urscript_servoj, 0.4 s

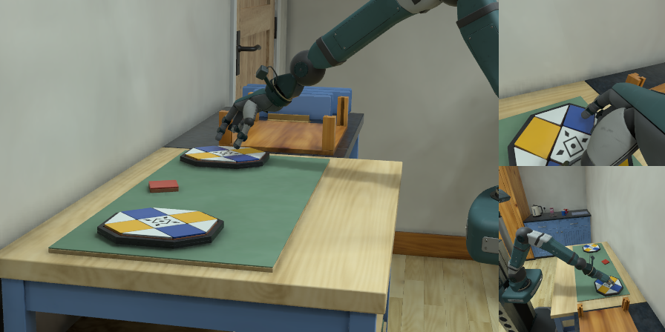R joints 3 22 106 4 47, 693 -3 59, 35 42 -83, 77 -64 1, 51, tips 15 2 125, 15 93 126, 6 44 74. Torso joints 475. Camera -49 1632 408, 38 -90 -22, -92 -39 2
servoj([0.0608, 0.3808, 1.8434, 0.0696, 0.8261])
rq_move(119)
set_thumb([0.015, 0.002, 0.125])
set_index([0.015, 0.093, 0.126])
set_middle([0.006, 0.044, 0.074])
set_torso([0.475])

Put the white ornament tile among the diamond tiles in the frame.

servoj([0.0572, 0.2577, 1.8221, 0.2991, 0.5974])
rq_move(72)
set_thumb([0.015, -0.010, 0.124])
set_index([0.015, 0.104, 0.124])
set_middle([0.006, 0.043, 0.074])
